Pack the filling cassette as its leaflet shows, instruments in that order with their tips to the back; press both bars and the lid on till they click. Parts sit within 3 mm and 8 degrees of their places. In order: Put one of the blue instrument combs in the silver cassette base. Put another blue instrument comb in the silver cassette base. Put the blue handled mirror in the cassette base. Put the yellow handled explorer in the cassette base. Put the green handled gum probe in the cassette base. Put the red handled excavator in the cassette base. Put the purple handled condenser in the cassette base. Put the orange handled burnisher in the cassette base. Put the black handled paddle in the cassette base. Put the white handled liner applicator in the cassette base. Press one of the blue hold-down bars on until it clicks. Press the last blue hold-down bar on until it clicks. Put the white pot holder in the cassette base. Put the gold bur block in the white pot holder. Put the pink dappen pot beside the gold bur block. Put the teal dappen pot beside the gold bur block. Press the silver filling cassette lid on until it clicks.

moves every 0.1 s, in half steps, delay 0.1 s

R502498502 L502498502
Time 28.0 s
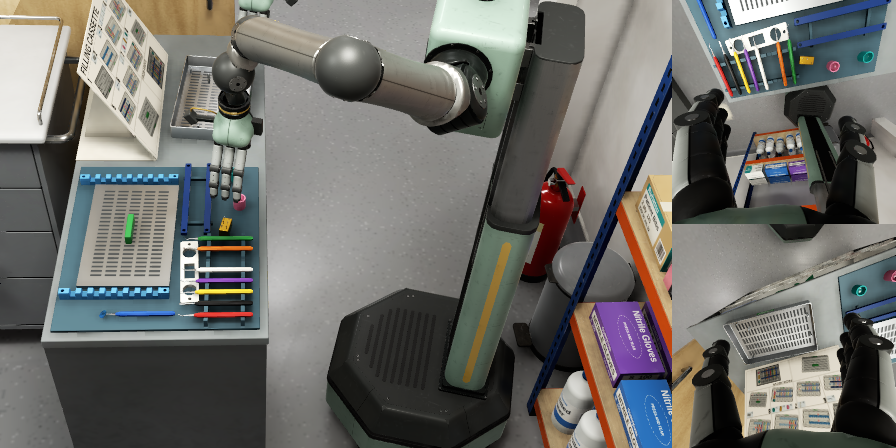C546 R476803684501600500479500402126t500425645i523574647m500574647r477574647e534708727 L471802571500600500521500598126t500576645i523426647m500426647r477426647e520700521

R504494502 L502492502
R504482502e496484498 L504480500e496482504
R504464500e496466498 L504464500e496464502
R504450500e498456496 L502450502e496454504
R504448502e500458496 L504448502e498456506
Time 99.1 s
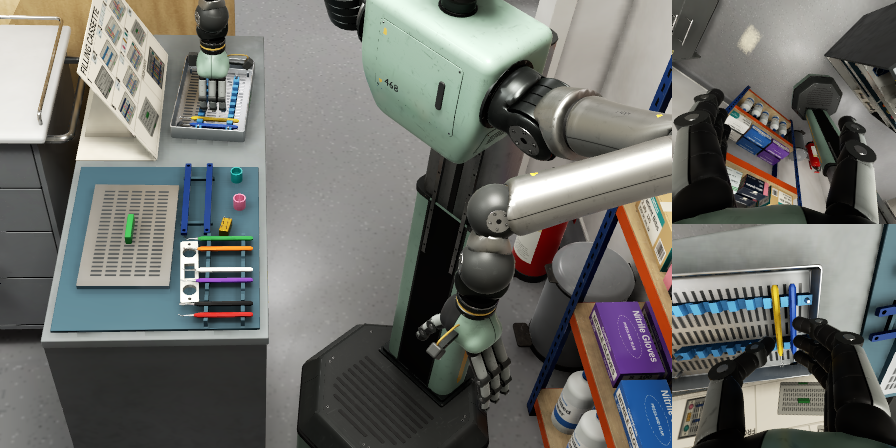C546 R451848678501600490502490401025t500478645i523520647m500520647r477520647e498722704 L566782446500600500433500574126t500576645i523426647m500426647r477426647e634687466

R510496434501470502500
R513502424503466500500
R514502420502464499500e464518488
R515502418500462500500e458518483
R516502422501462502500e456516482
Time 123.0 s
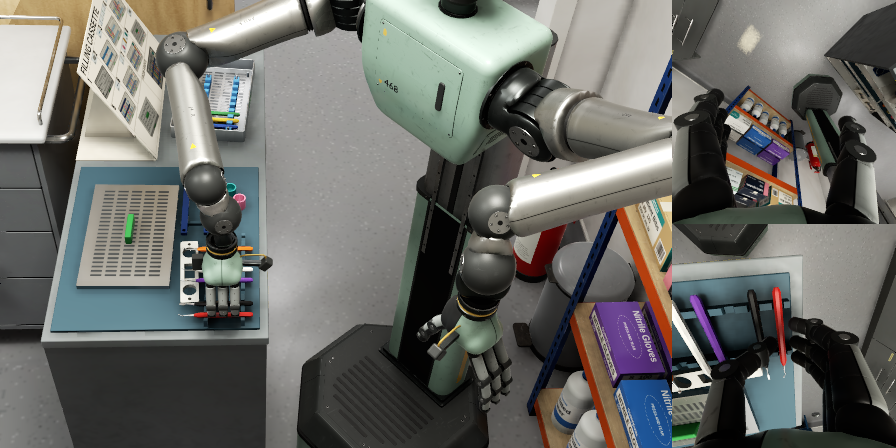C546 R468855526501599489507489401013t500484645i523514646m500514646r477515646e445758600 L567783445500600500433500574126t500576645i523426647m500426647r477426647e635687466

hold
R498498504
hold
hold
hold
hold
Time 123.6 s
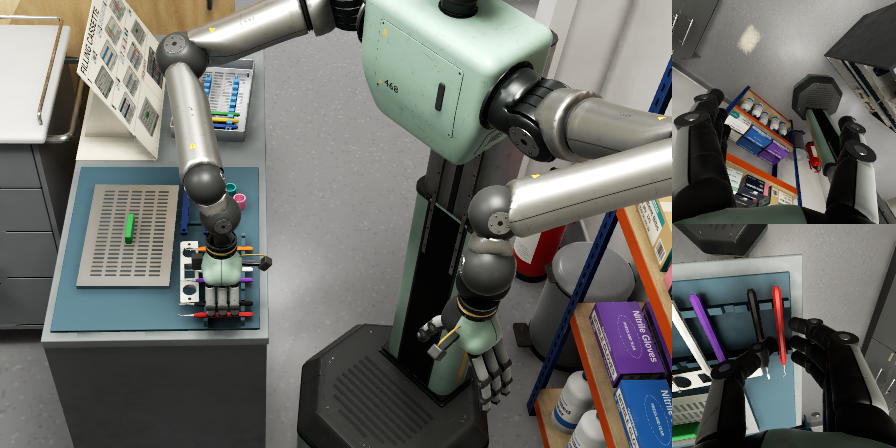C546 R468854527501599489507488401013t500484645i523514646m500514646r477515646e444758600 L567783445500600500433500574126t500576645i523426647m500426647r477426647e635687466

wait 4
R500506503
R500516503
R503524503
R501526502
R500522503
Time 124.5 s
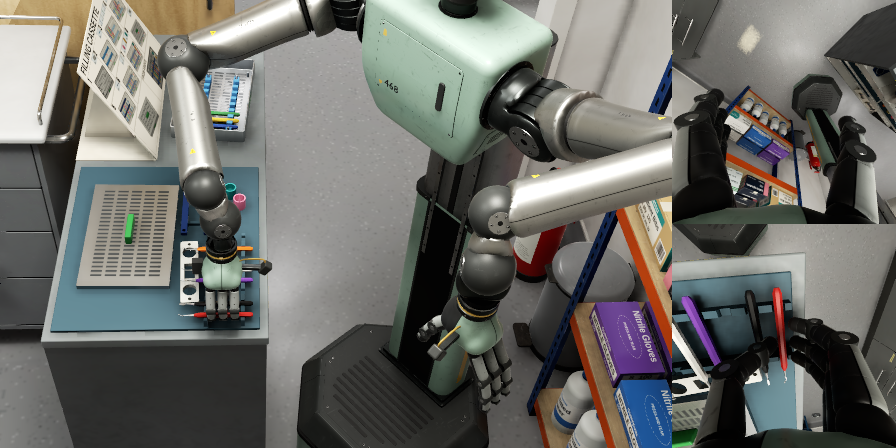C546 R468859526501599489507489401013t500484645i523514646m500514646r477515646e445760600 L567783445500600500433500574126t500576645i523426647m500426647r477426647e635687466

R500514503
R501508504
hold
R501500504
hold
Rt500501500i500499500m500499500r500499500
Rt500504500i500496500m500496500r500495500
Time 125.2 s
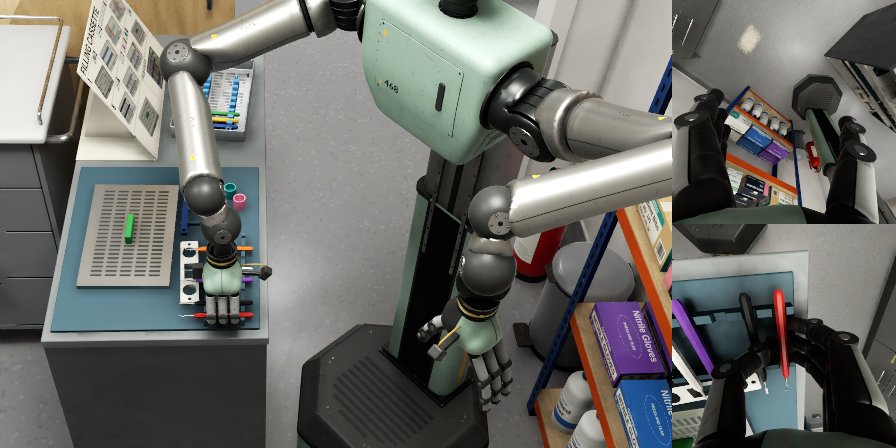C546 R468861526501599489507489401012t500485645i523514646m500514646r477515646e446761600 L567783445500600500433500574126t500576645i523426647m500426647r477426647e635687466

hold
Rt500504500i500495500m500496500r500495500
Rt500499500i500501500m500501500r500498500
Rt500504498i500498499m500499499r500498499
Rt500508496i500496498m500497498r500497498
Rt500511495i500494498m500494498r500495498
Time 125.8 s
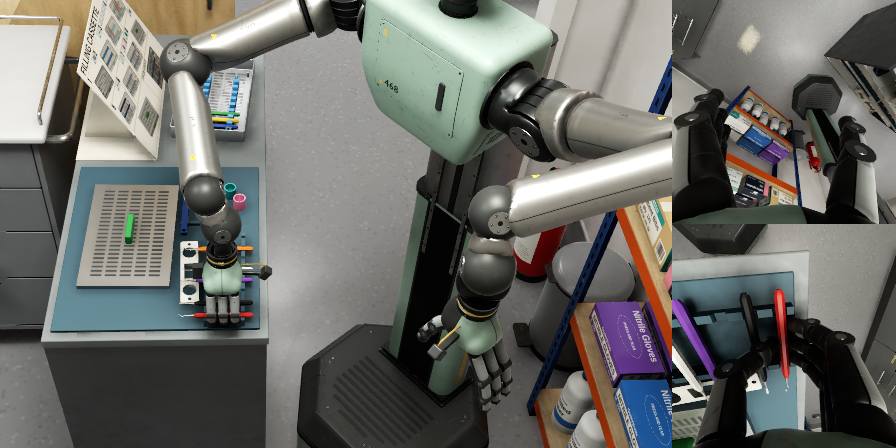C546 R468861527501599489507489401008t500486645i523512647m500512646r477511647e446762600 L567783445500600500433500574126t500576645i523426647m500426647r477426647e635688466

R500496503
R500482503
R501466507
R498456523
R496454539
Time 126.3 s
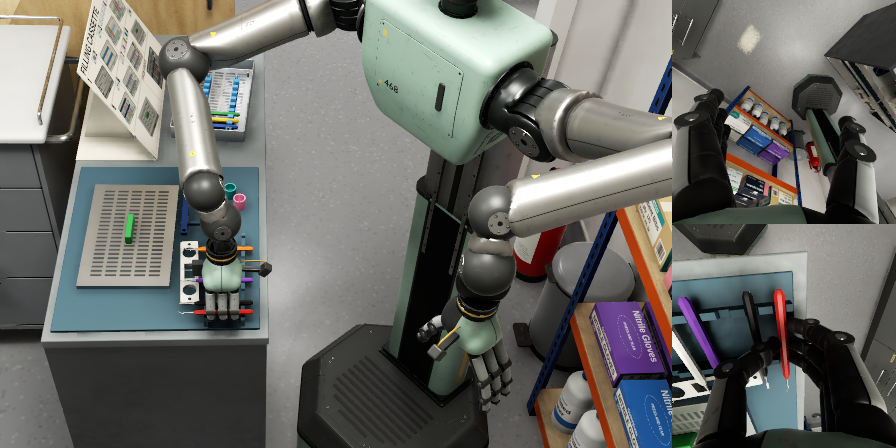C546 R468857527501599488507488401006t500487644i523511646m500511646r477511646e444759602 L567783445500600500433500574126t500576645i523426647m500426647r477426647e635687466

R492468569e480476561
R490486591e483482579
R488496604500502500500e488490596
R489498608e493488602
R488500611
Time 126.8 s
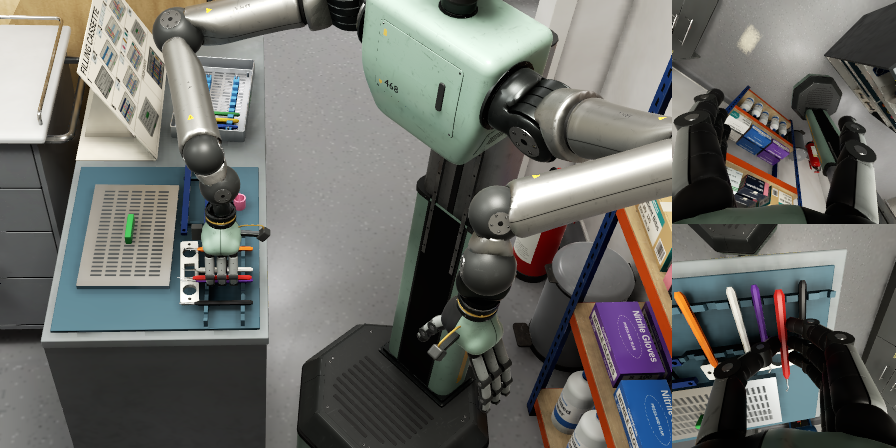C546 R465851549500599488506488401006t500487644i523511646m500511646r477511646e441754625 L566783445500600500433500574126t500576645i523426647m500426647r477426647e635688466

R490500610500502500500
R489500608
R487500610
R488500611
R490500610502502499500
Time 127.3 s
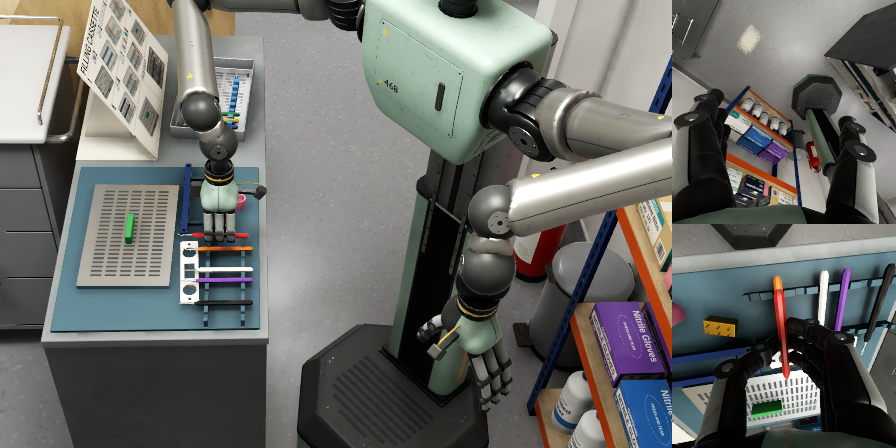C546 R462851578500599488505488401006t500487644i523511646m500511646r477511646e446749655 L566783446500600500433500574126t500576645i523426647m500426647r477426647e635688466

R490500610
R489500608500502500500
R489498608
R490498610500502500500
R491500611
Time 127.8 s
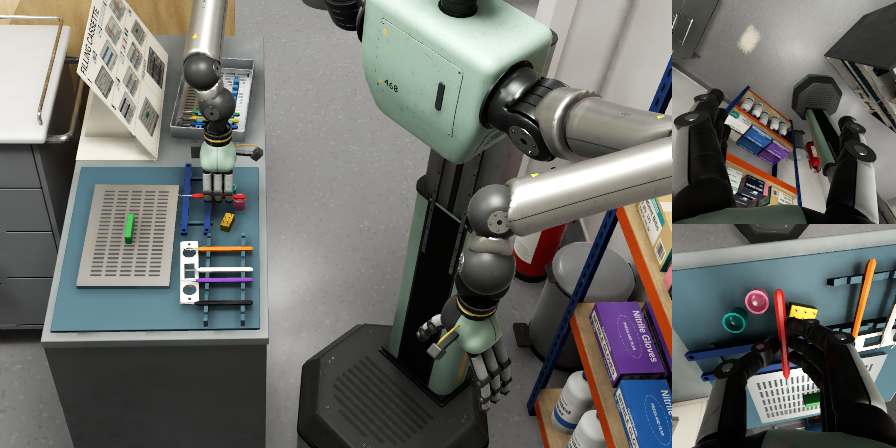C546 R459851607501599488503488401006t500487644i523511646m500511646r477511646e461738681 L566783446500600500433500574126t500576645i523426647m500426647r477426647e634687466

R489500608500502500500
R489498608e567456559
R489498608e564460548
R490498610498502501500e562460540
R490500610e555462532
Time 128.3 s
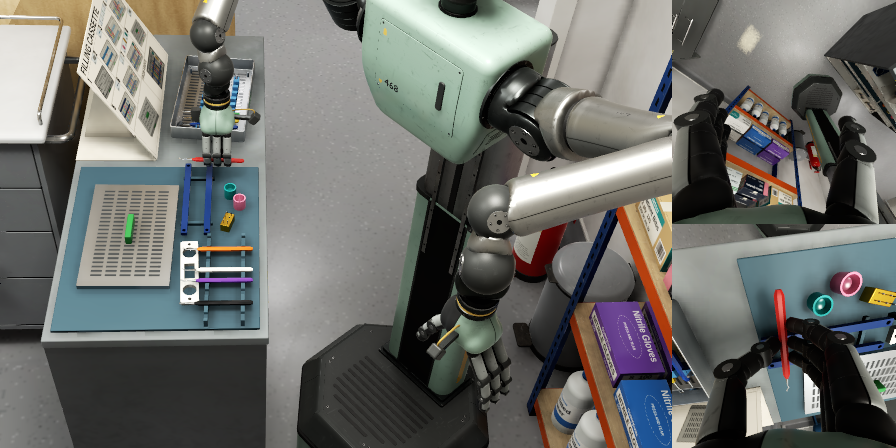C546 R456851637500599488502488401006t500487644i523511646m500511646r477511646e479726696 L566782446500600500433500574126t500576645i523426647m500426647r477426647e634687466

R491500609500502500500e549470524
R490498607e546474521
R491498609500502500500
R489498608
R490500607501502502500
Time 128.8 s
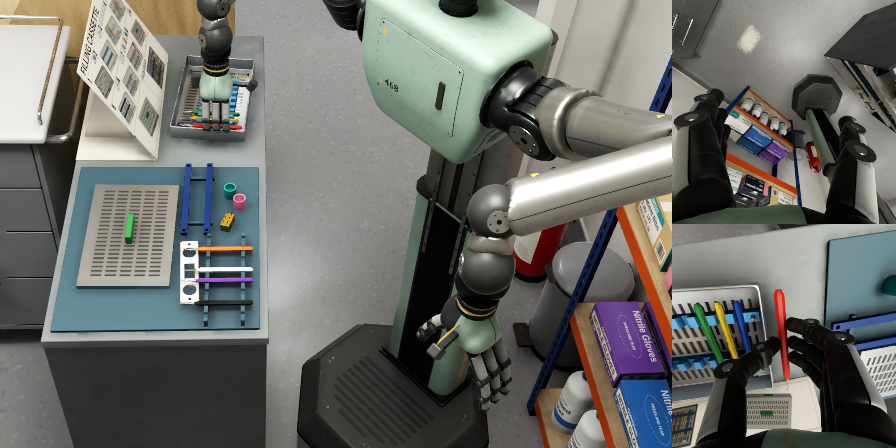C546 R453851666500599488500488401006t500487644i523511646m500511646r477511646e490718701 L566782446500600500433500574126t500576645i523426647m500426647r477426647e634687466

R489500605
R493500594t500509497i500495498r500495498
R495504575500502500500
R497514549
R499518524
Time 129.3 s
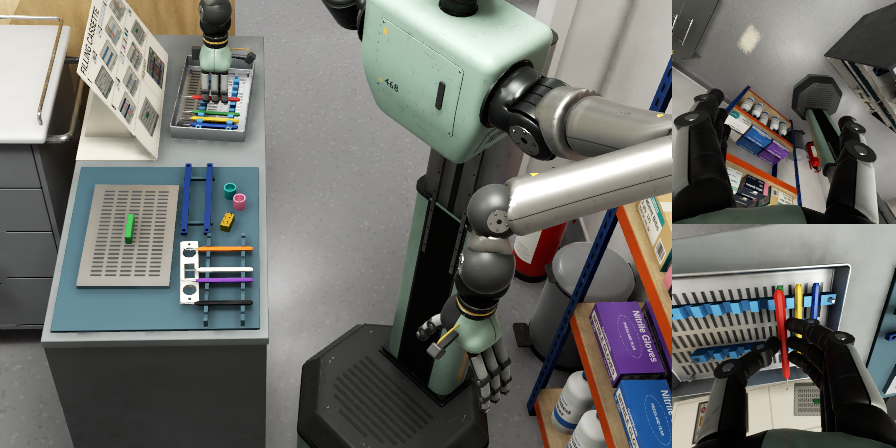C546 R451852691500599488498488401006t500487644i523511646m500511646r477511646e492717701 L566782446500600500433500574126t500576645i523426647m500426647r477426647e634687466

R499512508
Re501506502
hold
R506498501
hold
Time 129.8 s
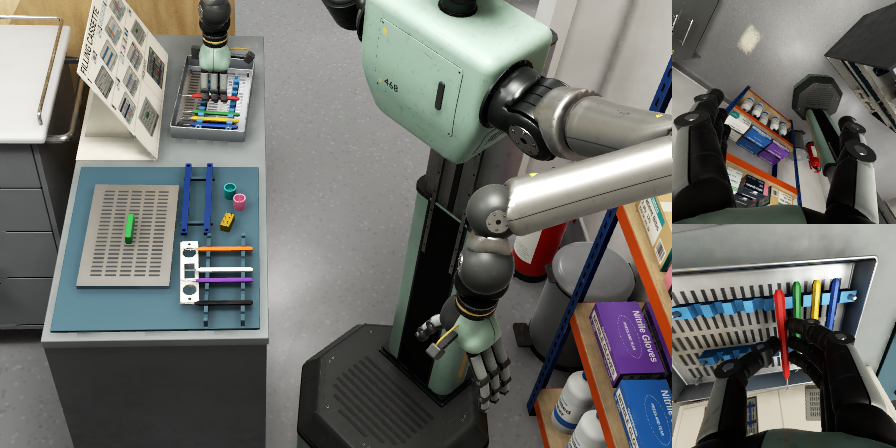C546 R450855692500599488498488401006t500487645i523511646m500511646r477511646e491718701 L566782446500600500433500574126t500576645i523426647m500426647r477426647e634687466

R503498500
hold
hold
hold
R503506500
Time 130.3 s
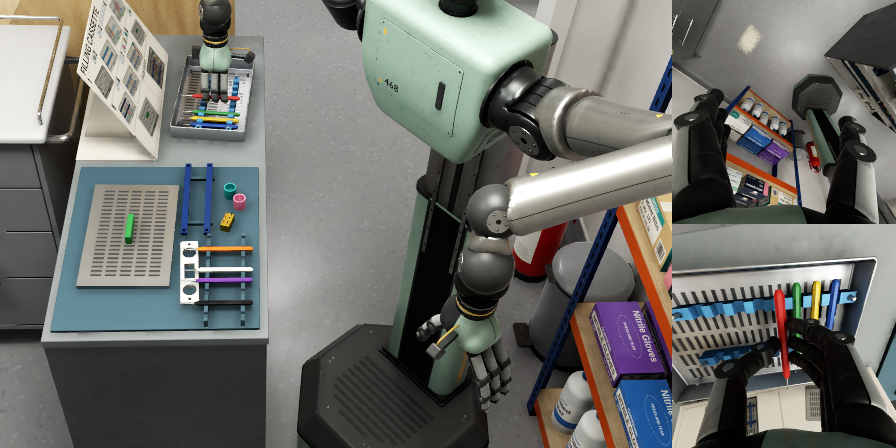C546 R450855692500599488498488401006t500487645i523511646m500511646r477511646e491718701 L566782446501600500433500574126t500576645i523426647m500426647r477426647e634687466

R503516500
R500522500500502500500
R500522500
R503518500
R503514500
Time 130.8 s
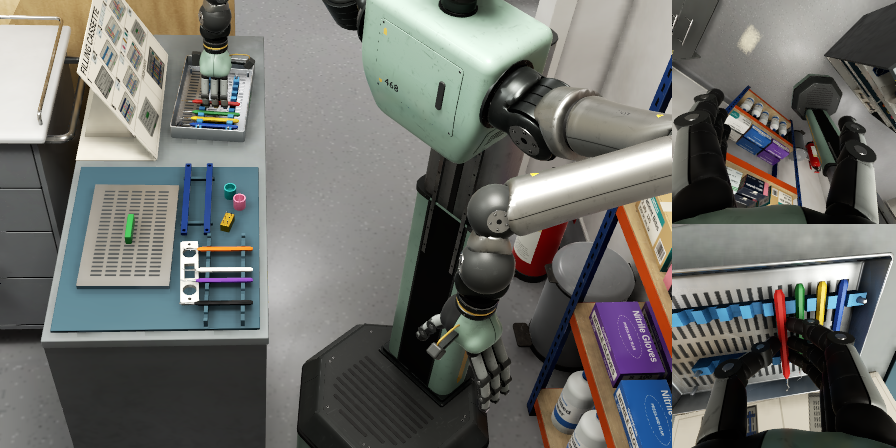C546 R450860692500599488497488401006t500487645i523511646m500511646r477511646e488722700 L566782446500600500433500574126t500576645i523426647m500426647r477426647e634687466

hold
hold
hold
hold
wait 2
R502500499
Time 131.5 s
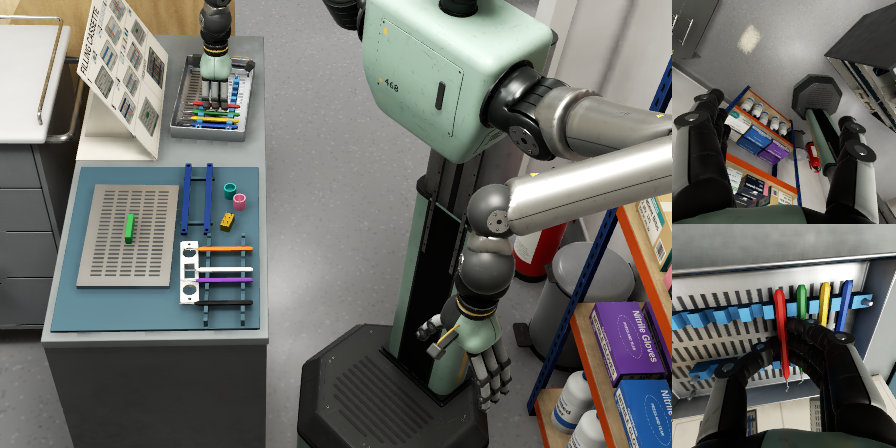C546 R450861692500599488497488401006t500487645i523511646m500511646r477510646e487722700 L566783446500600500433500574126t500576645i523426647m500426647r477426647e634687466

hold
hold
R503500500
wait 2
Rt500504498i500497499m500498499r500498499
Rt500501500i500499500m500499500r500499500
Rt500499500i500501500m500501500r500501500
Rm500501500
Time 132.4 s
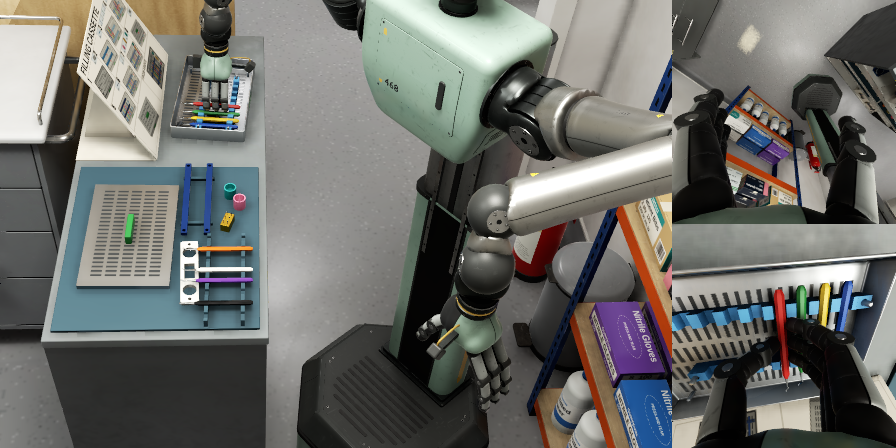C546 R450861692500599488497488401008t500486645i523511647m500511646r477511646e487722700 L566782446500600500433500574126t500576645i523426647m500426647r477426647e634687466

Rt500499500i500502500m500502500r500502500
Rr500502500
Rt500499499r500502500
R502498499r500502500
R502490499
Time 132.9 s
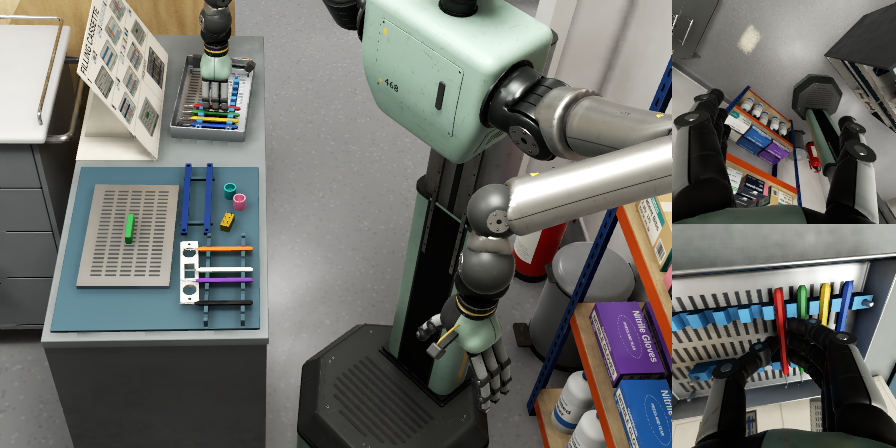C546 R450861692500599488497488401011t500485644i523513647m500513646r477512646e487722700 L566782446500600500433500574126t500576645i523426647m500426647r477426647e634687466

R503474497r500502500
R504460489i500501500
R507454474t500500501m500501500
R509460448502498499500i500501500e521482506
R513476422r500500501e507494502
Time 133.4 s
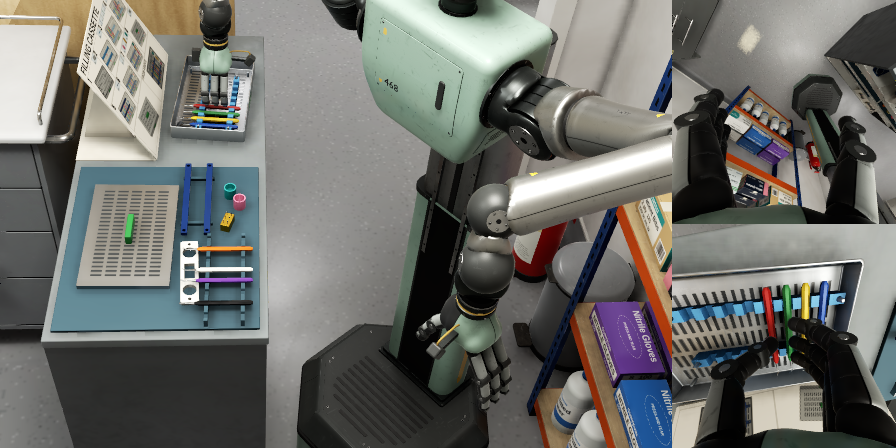C546 R451852686500599489498489401012t500484645i523514647m500514646r477514646e492717701 L566782446500600500433500574126t500576645i523426647m500426647r477426647e634687466

R512490402500498500500e494506499
R514498395
R514500392500498500500
R516500391
R515498393497498500500t500499500
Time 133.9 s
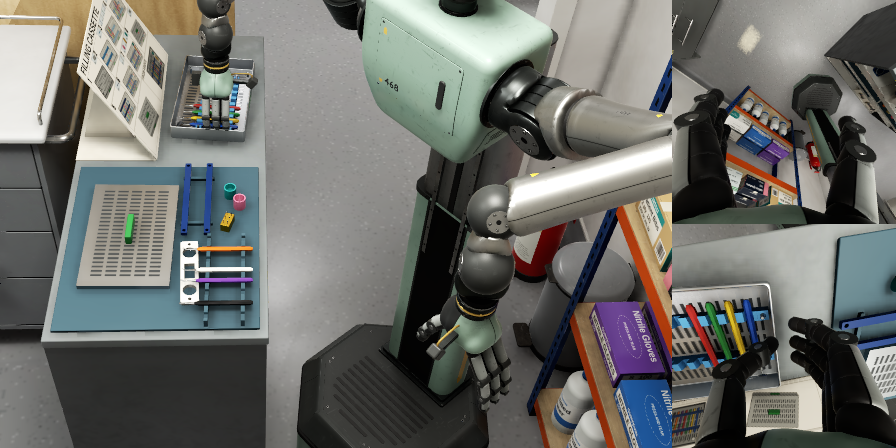C546 R454851658500599489499489401012t500484645i523514647m500514646r477514647e487721699 L566783446501600500433500574126t500576645i523426647m500426647r477426647e634687466

R514498392
R514498392500498500500
R514498392
R515498393500496500500
R515498393
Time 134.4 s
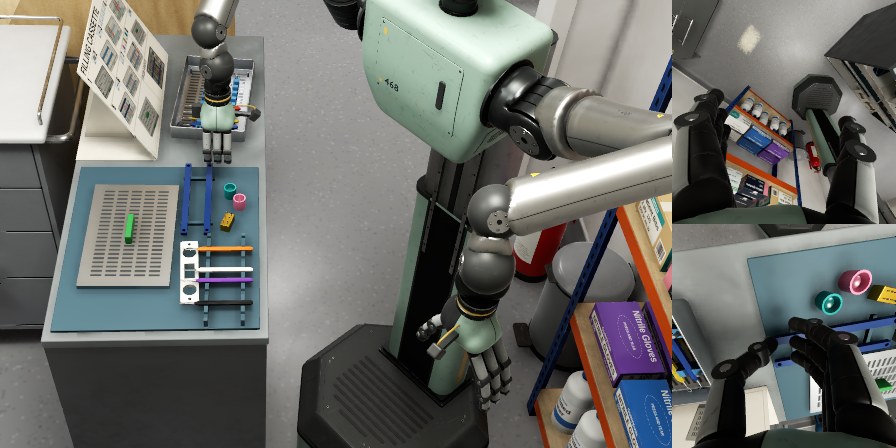C546 R458851628501599488502488401013t500484645i523514647m500514646r477514647e472730691 L566783446500600500433500574126t500576645i523426647m500426647r477426647e634687466

R515498393
R514498392500498500500
R514498392
R514498392500498500500
R515498393e439540402
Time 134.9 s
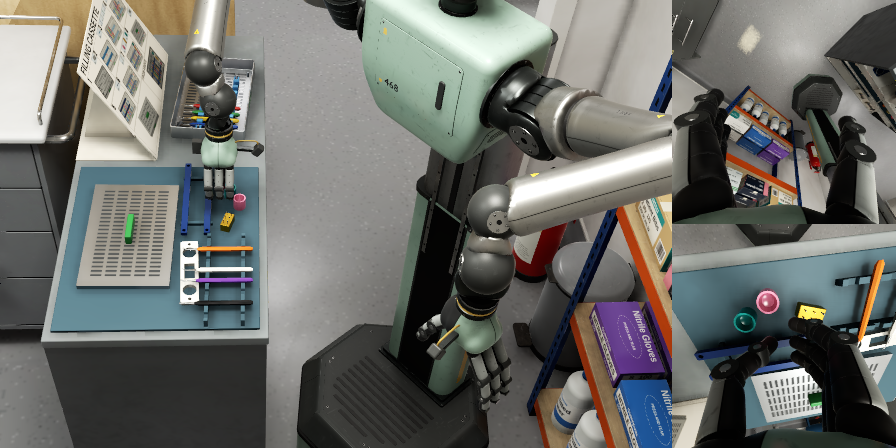C546 R461851599501599488504488401013t500483645i523514647m500514646r477514647e454743672 L566783446500600500433500574126t500576645i523426647m500426647r477426647e634687466

R514498395500498500500e446534397
R514498392e452530392
R516498391500498500500
R517498392
R515498393498498501500
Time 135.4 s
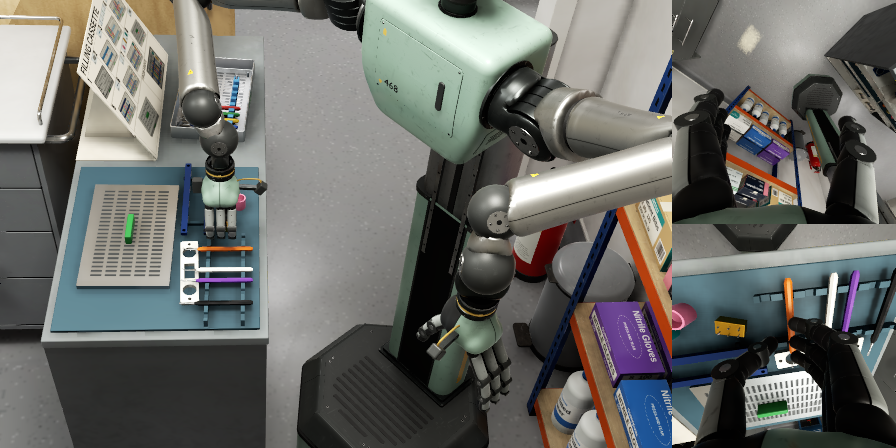C546 R464851569501599489505489401013t500483645i523514647m500514646r477514647e442751642 L566783445500600500433500574126t500576645i523426647m500426647r477426647e634687466

R515498402498498501500
R512500417500498500500
R508508441
R505516465
R503518487
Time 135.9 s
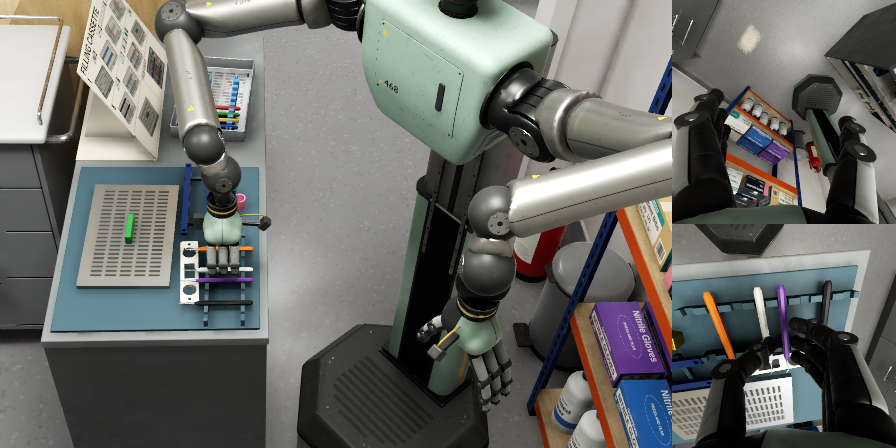C546 R467853549501599489506489401013t500483645i523514647m500514646r477514647e441756622 L566783445500600500433500574126t500576645i523426647m500426647r477426647e635687466

hold
hold
hold
hold
hold
hold
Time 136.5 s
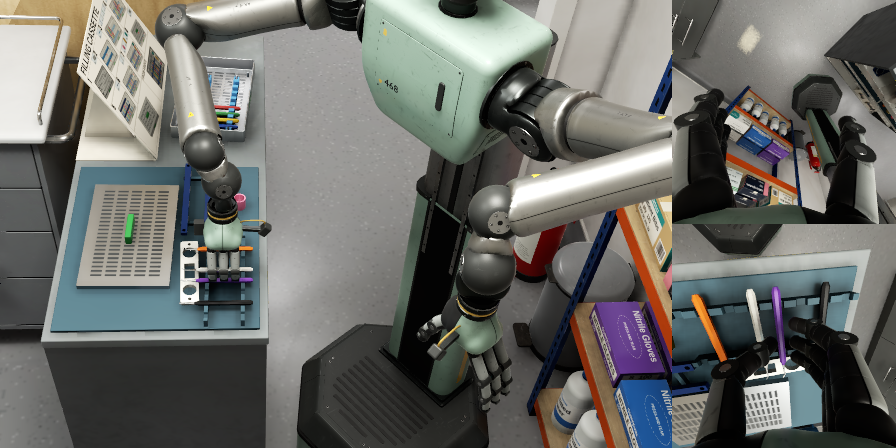C546 R466854549501599489506489401013t500483645i523514647m500514646r477514647e441757622 L566783445500600500433500574126t500576645i523426647m500426647r477426647e635687466

hold
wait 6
R500508503
R500516503498498501500e500502497
R501524504
R500524503
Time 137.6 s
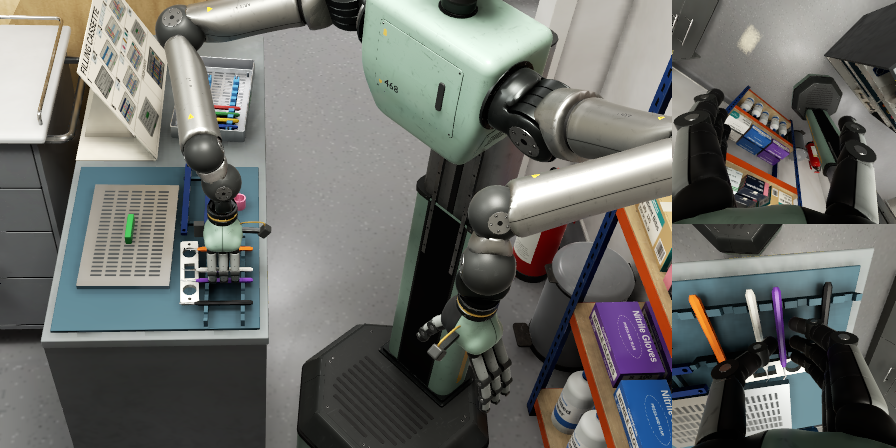C546 R466857549501599488507488401013t500483645i523514647m500514646r477514647e442758622 L566783445500600500433500574126t500576645i523426647m500426647r477426647e635688466

R501522502
R501516502
hold
R501502504
hold
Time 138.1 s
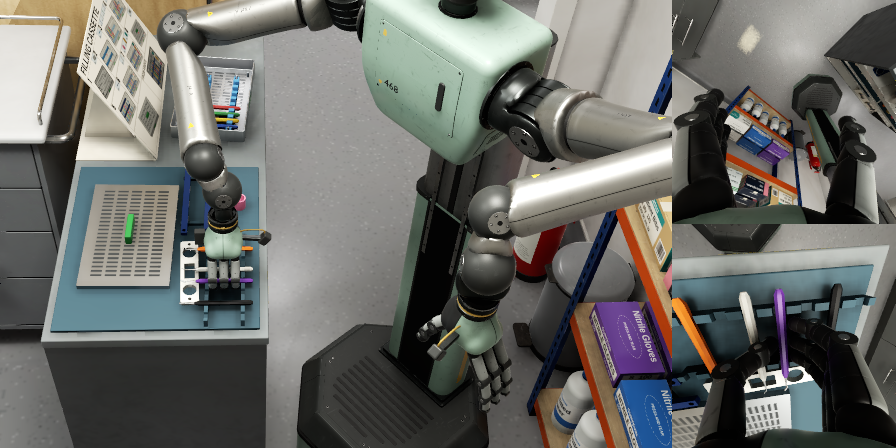C546 R466861549501599488507488401012t500485645i523514647m500514646r477514647e442760621 L567783445500600500433500574126t500576645i523426647m500426647r477426647e635688466

hold
Rt500503500i500496500m500497500r500496500
Rt500504500i500495500m500495500r500494500
Rt500504500i500495500
Rt500499500i500499499m500498500r500499499
Rt500504498i500498498m500499499r500498498
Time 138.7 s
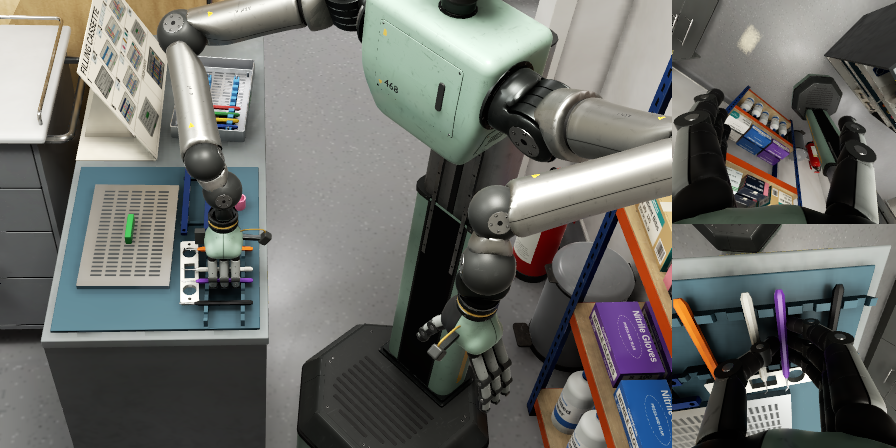C546 R466861549501599488507488401007t500486645i523511647m500511647r477511647e442760621 L566783445500600500433500574126t500576645i523426647m500426647r477426647e635688466

Rt500508496i500496498m500497498r500496498
Rt500511495i500494498m500496498r500494498
hold
R501490502t500510496
R501476504m500495498
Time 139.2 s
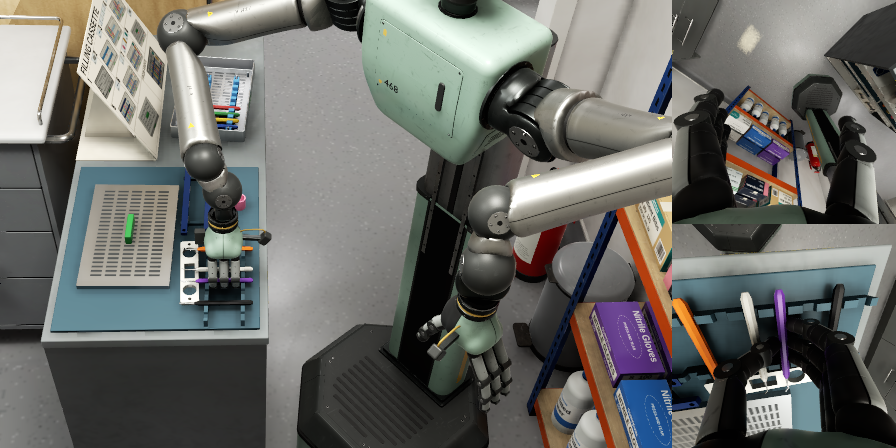C546 R466861549501599488507488401006t500487644i523511646m500511646r477511647e442759621 L566783445500600500433500574126t500576645i523426647m500426647r477426647e635688466

R500462513
R499452527
R494460549
R490478576
R490490594500502500500
